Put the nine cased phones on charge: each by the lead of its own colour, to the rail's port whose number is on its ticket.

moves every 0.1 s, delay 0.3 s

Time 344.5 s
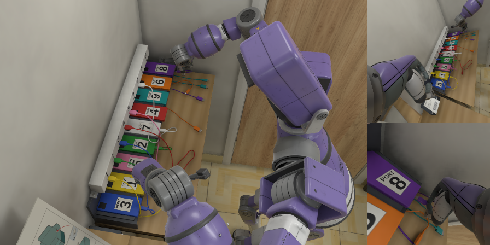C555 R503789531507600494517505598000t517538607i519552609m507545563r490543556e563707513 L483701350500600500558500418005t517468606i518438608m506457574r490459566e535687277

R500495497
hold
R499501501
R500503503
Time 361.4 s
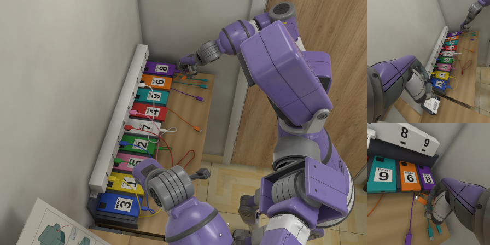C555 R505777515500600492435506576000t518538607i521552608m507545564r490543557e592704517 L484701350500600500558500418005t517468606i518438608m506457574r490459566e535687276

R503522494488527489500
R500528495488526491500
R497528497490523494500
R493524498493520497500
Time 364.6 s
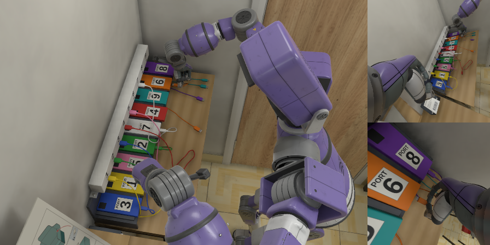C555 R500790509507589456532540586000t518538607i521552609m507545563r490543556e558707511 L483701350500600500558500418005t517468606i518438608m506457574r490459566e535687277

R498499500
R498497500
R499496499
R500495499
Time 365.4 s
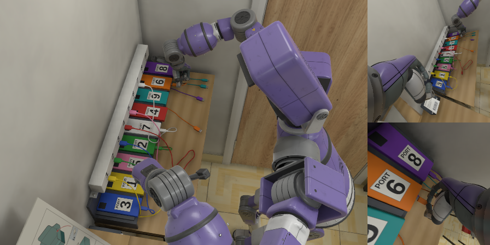C555 R499789509507589456532540586000t518538607i521552608m507545563r490543556e558707511 L483701350500600500558500418005t517468606i518438608m506457574r490459566e535687277

hold
R499500501
R498499501
hold
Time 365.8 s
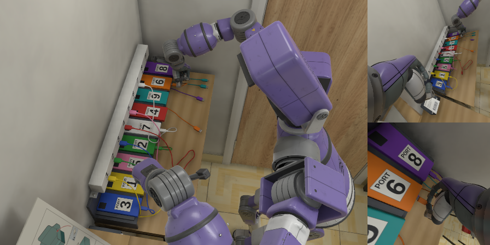C555 R499790509507589456532540586000t517538607i521552609m507545563r490543556e557708511 L484701350500600500558500418005t517468606i518438608m506457574r490459566e535687277

R498498500
R497497500500500499500
R497497500
R497497499
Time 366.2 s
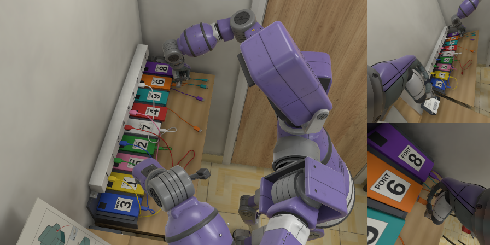C555 R499790510507589456532540586000t517538607i521552609m507545563r490543556e557708511 L484701350500600500558500418005t517468606i518438608m506457574r490459566e535687277

R497497500
hold
hold
hold
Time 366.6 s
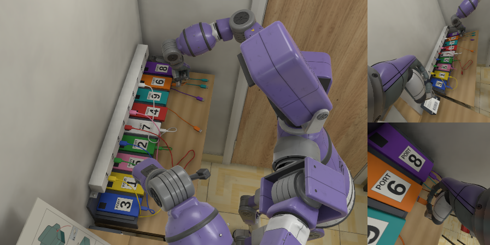C555 R498789510508589456532540586000t517538607i521552609m507545563r490543556e556707510 L484701350500600500558500418005t517468606i518438608m506457574r490459566e535687277

R497499500t502512493i500489492m500500501
R495499500500500501500t503514491i501486490
R494499500t503515491
R493499501
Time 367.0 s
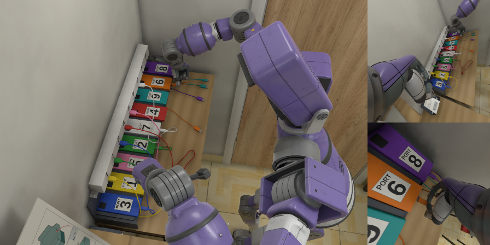C555 R498788510508589456532540586000t516538607i521552609m507545563r490543556e556707510 L484701350500600500558500418005t517468606i518438608m506457574r490459566e535687277

R492499501m500500499
R490499501
R489500501
R489500501
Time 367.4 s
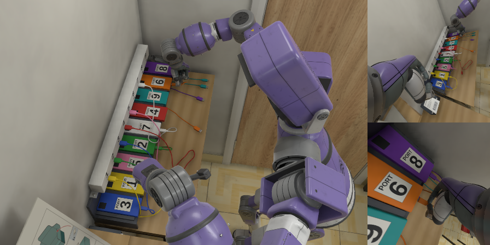C555 R497788510508589456532540586000t514539607i519553609m507545563r490543556e555708510 L484701350500600500558500418005t517468606i518438608m506457574r490459566e535687277

R488498501
R487498501
R485498502t506514491i504484488e490496495
R484497502e489496494
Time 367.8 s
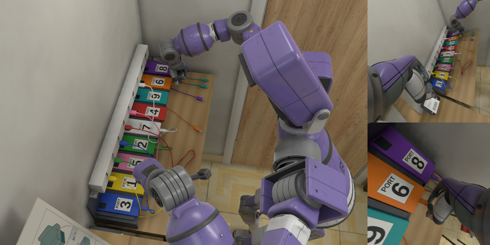C555 R496789510509589456533540586000t514539607i519553609m507545562r490543556e554708509 L484701349500600500558500418005t517468606i518438608m506457574r490459566e535687277

R482496502
R480496502
R497501500500500500500 L496501501
Rt508515489i504483487
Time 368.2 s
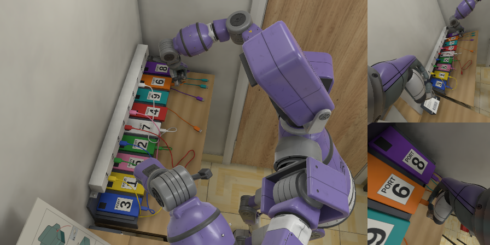C555 R496789510509589456533539586000t512540607i519553610m507545562r490543556e552707508 L485701349500600500558500418005t517468606i518438608m506457574r490459566e536686276

R499501500
hold
hold
hold
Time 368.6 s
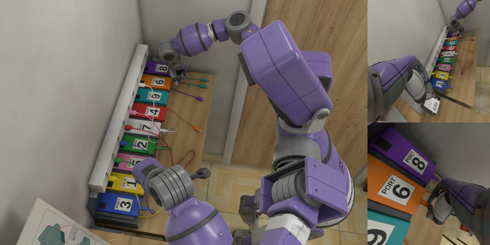C555 R496789510509589456534539586000t513538608i519553609m507545562r490543556e553707509 L484701350500600500558500418005t517468606i518438608m506457574r490459566e535686277

R499500500500500500500
hold
hold
hold
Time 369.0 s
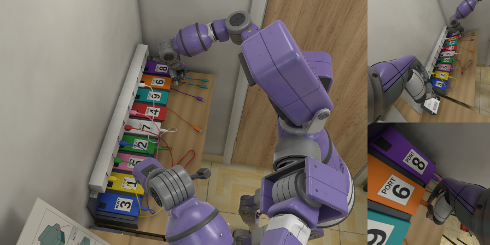C555 R496789510509589456534539586000t513538608i519553609m507545562r490543556e553708509 L484701350500600500558500418005t517468606i518438608m506457574r490459566e536686277

R500500500
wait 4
R499500500t506515491i503487491m500500502r500500501
R498500501t505506495i501497496m500499506r500498505
R497500501t504497498i499506499m500499509r500497507
Rt504495498i499509499m500499505r500499506
Rt505495500i499509500m500500502r500499506
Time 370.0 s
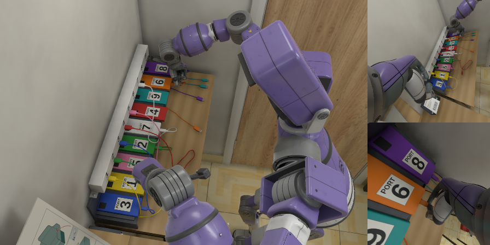C555 R496789510509589456534539586000t514538608i519552609m507545563r490543556e553707509 L484701350500600500558500418005t517468606i518438608m506457574r490459566e536686277

R498500500t505496500m500500502
Rt506497500i500501500r500500502
Rm500500504
Rt506498500
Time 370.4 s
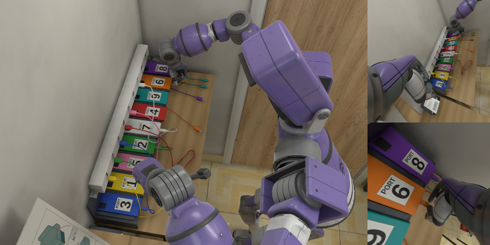C555 R496789511509589456534539586003t514534606i518560607m507543570r490540564e553708509 L484701350500600500558500418005t517468606i518438608m506457574r490459566e536686277

R497499499t507498501
R497497500t507499501
R498494501t507499501
R498490503500497500500
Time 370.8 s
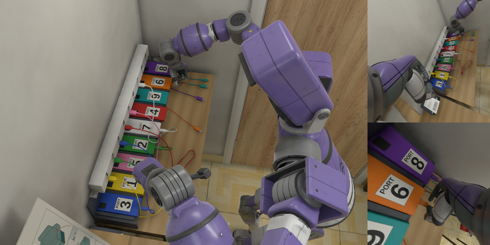C555 R496789511509589456534539586005t515532605i518562608m507543573r490540566e553708509 L484701350500600500558500418005t517468606i518438608m506457574r490459566e536686277

R498485504501493501500
R499480503501485502500
R501476501502476503500
R503474499503468504500t504501500
